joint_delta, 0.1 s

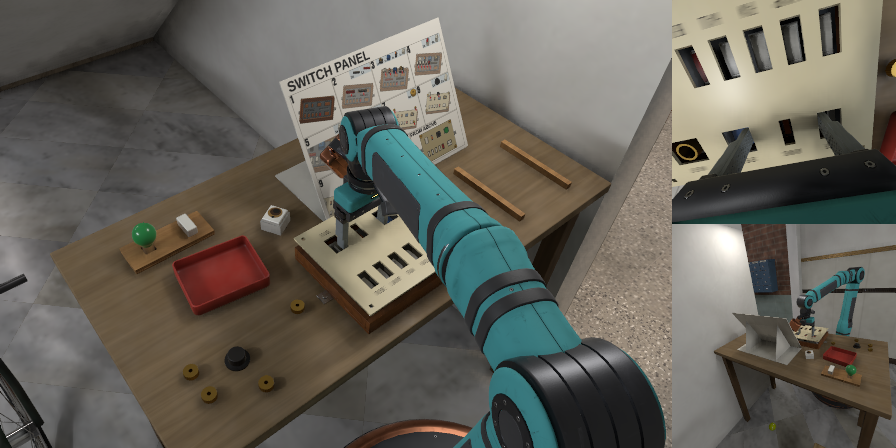R joints 35 -16 121 0 75 -22, 405 -242 905, 0 0 -100, 22 98 0, 88. Base. Camera -13 387 1710, 42 -55 -72, -78 -62 2

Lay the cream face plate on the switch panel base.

R499501504497495502491 B500500500
